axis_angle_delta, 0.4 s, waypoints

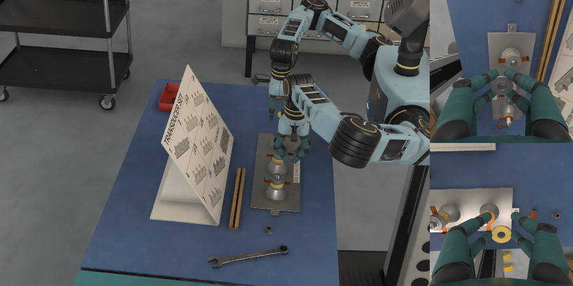R 380 -146 112, -1 -2 -100, -11 -99 2, 30, tips 19 -23 131, 19 23 131, -19 25 131, -19 -24 131. L 362 113 137, 0 0 -100, 99 -11 0, 8, tips 20 12 129, 19 -12 129, -19 -15 130, -19 15 130. Base. Camera 565 1517 1164, 1 -82 -58, -100 -2 2

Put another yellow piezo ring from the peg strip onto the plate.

right position: 0.9 3.5 -1.8; rotation: 0.90 -0.44 0.01 0.9; gripper: 3.0; thumb: 0.0 0.0 0.0; index: 0.0 0.0 0.0; middle: 0.0 -1.0 -0.2; ring: 0.0 1.0 -0.3
left position: 0.0 0.0 0.0; rotation: -0.99 0.16 -0.02 0.1; gripper: 0.0; thumb: -0.1 -0.7 -0.3; index: 0.0 1.1 -0.4; middle: 0.0 1.3 -0.5; ring: 0.0 -1.3 -0.5
base: 0.0 0.0 0.0
